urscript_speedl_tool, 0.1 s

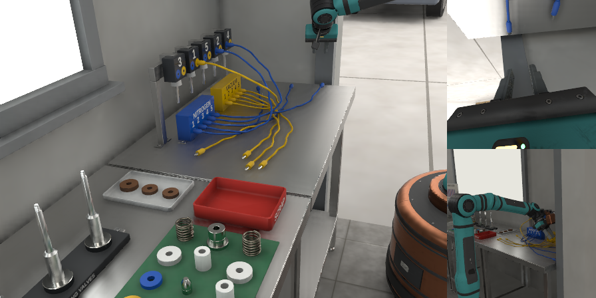R 343 392 1622, 11 76 64, -98 -1 18, 31. Camera 1349, -2 44 90, 100 6 0

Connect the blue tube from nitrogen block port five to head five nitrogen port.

speedl(in_tool([0.128, -0.014, 0.146, 0.28, -0.01, 0.39]), a=5)
rq_move(184)
